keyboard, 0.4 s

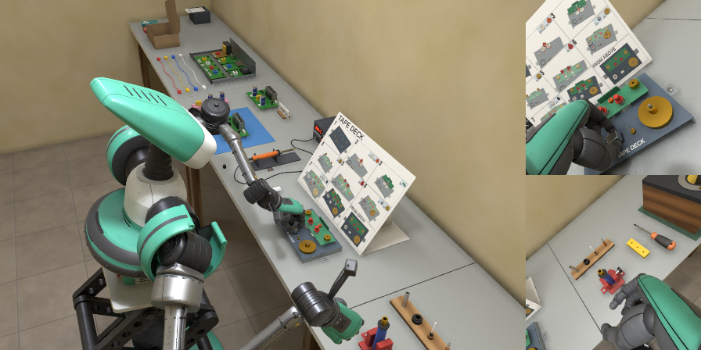R 191 894 702, 0 61 79, 76 51 -40, 13, tips 15 27 124, 15 67 125, 6 43 74, -10 40 66, -22 39 60. L 115 1062 1139, 8 100 4, -91 9 -41, 0, tips 15 -40 122, 15 -62 125, 7 -45 63, -10 -43 56, -22 -41 51. Base. Camera 1096, 1 60 80, 100 -2 0

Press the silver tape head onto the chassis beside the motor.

R> x1 L> d2 r11
